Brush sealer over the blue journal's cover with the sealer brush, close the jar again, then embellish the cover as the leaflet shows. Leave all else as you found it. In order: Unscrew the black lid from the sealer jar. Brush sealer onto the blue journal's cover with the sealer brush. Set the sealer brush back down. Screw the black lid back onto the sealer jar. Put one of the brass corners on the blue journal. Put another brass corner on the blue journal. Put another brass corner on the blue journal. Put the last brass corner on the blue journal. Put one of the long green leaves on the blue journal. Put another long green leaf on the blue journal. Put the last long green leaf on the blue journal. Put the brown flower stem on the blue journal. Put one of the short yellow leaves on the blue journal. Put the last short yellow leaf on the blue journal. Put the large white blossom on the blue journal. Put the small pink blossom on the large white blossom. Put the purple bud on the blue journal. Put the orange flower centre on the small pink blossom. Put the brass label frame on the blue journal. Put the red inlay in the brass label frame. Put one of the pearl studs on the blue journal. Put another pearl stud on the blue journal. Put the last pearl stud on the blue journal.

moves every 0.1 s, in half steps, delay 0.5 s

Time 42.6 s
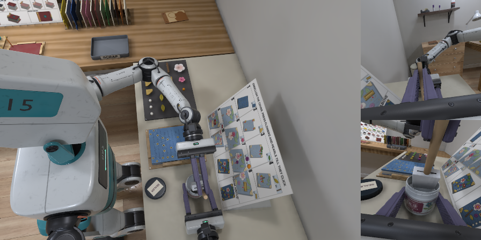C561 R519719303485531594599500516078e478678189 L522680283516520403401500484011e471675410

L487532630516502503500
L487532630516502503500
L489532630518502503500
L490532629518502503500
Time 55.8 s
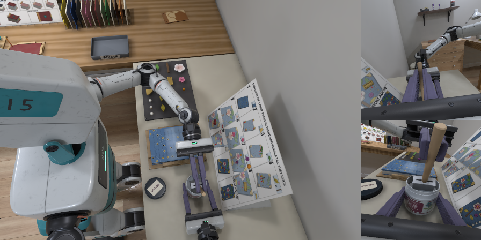C561 R519719303485531594599500516078e478678189 L521690288516519403401500484011e466688413

L503478488
L504458476
L505442469
L502436470
L492444488503500499500
L478462516506500501500
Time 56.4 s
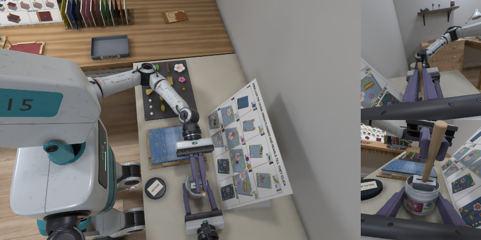C561 R519719303485531594599500516078e478678188 L522688287516519403401500484011e467687412

L456490562510500502500
L438516597513500501500
L429530613514500502500
L427532614515502505500e404496580
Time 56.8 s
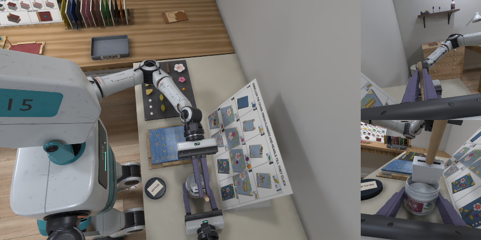C561 R519719303485531594599500516078e478678189 L522675281516520403401500484011e472677409

L427532614515504505500e397494571
L426532616516504503500
L427532614516502503500
L431532609515502505500
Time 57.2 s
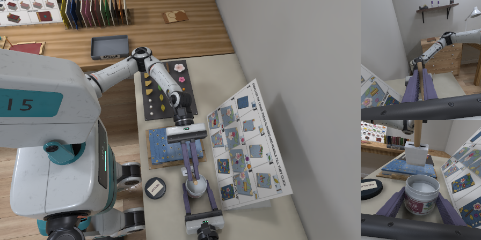C561 R519719303485531594599500516078e478678188 L510677300517529406402501482011e458673425

L441538590514502504500
L457546564510502502500
L479554528
L495554491504502502500
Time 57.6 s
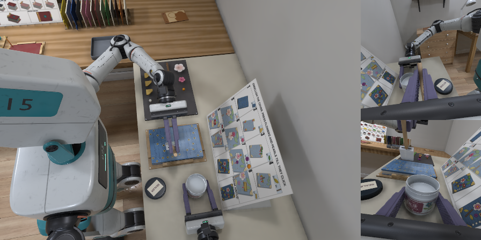C561 R519719303485531594599500516078e478678189 L492684328516541410402501483011e433672440

L508536451
L514514423
L517500411e586504478
L515500411e585494474
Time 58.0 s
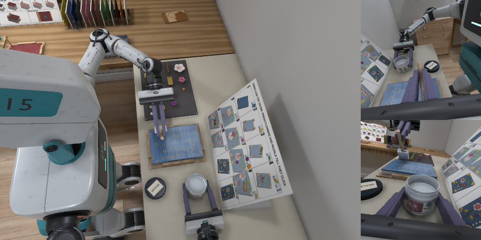C561 R519719303485531594599500516078e478678189 L485693339515546412401500483011e416671444

L515500411e587498466
L515498411e584498462
L515490415e579488458
L511482430e565480461
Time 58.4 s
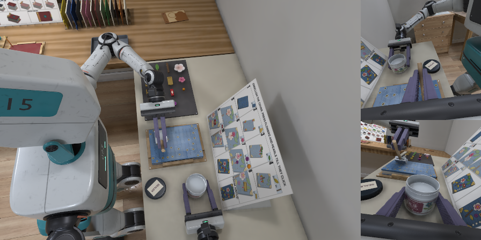C561 R519719303485531594599500516078e478678189 L488697325514548413401500484011e430674440

L499468482e518480488
L489460541e459488528
L476470590
L466490618
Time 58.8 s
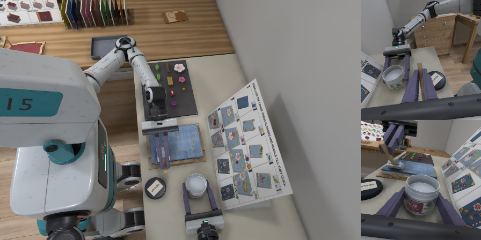C561 R519719303485531594599500516078e478677189 L491696305514548413401500484011e449672432

L462500627
L464504619
L472520590
L483536554
